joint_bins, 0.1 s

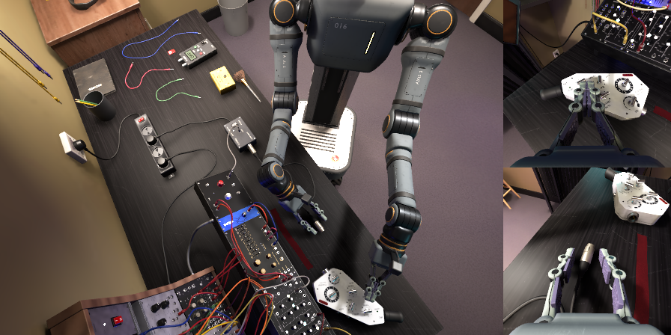R joints 33 -8 74 41 -78 121, 656 14 21, 36 75 -56, 90 -43 0, 44. L joints 50 -1 56 6 -49 -8, 829 181 82, 84 -11 -53, -12 -99 0, 0. Torso joints 543. Camera 871 -81 920, -37 -16 -92, -25 97 -7

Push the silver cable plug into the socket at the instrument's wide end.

128 128 127 129 128 127 10 128 128 128 128 128 128 1 128
